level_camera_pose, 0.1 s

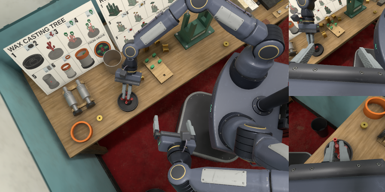R -99 970 272, -15 69 -71, -98 -1 20, 11. L 86 771 120, -4 60 80, 97 20 -11, 110. Base. Camera 1873, -2 96 27, 100 2 0
R475742318485569429402499520011 L522693280496560580597520489110 B500500500

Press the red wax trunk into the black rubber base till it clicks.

R475745318485569429402499520000 L521693280
